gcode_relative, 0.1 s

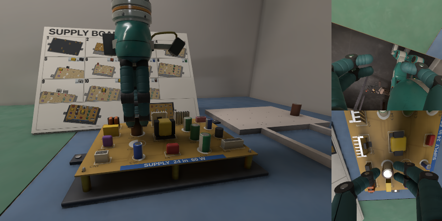R 455 -19 69, 0 0 -100, -100 2 0, 23, tips 0 -21 146, 12 19 147, -12 20 147. L 272 326 202, 0 1 -100, 28 -96 -1, 43, tips 0 31 130, 12 -29 130, -12 -29 131. Base. Head -11 15. Camera 186 -18 148, 95 -19 -26, -19 -98 0

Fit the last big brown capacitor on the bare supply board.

T1 G91 G1 X0.8 Y-1.2 Z4.9 A0.0 B0.0 C0.0 S23.5
T2 G91 G1 X0.0 Y0.0 Z0.0 A0.0 B0.0 C0.0 S43.1
